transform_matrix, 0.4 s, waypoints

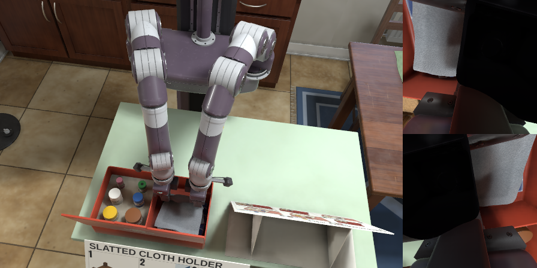R 482 -57 42, 5 2 -100, 100 -5 5, 8. L 487 56 41, 5 -1 -100, -100 4 -5, 11. Base. Camera 999 98 1155, -58 -5 -81, -12 99 3
right matrix: 0.054 0.997 0.052 0.482 0.998 -0.055 0.019 -0.057 0.022 0.051 -0.998 0.042; gripper: 0.008
left matrix: -0.044 -0.998 0.049 0.487 -0.999 0.043 -0.012 0.056 0.010 -0.050 -0.999 0.041; gripper: 0.011
base: 0.000 0.000 0.000

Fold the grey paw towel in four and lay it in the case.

right matrix: 0.048 0.999 0.017 0.469 0.999 -0.048 0.005 -0.056 0.006 0.017 -1.000 0.054; gripper: 0.031
left matrix: -0.038 -0.999 0.015 0.473 -0.999 0.038 -0.004 0.057 0.004 -0.016 -1.000 0.053; gripper: 0.021
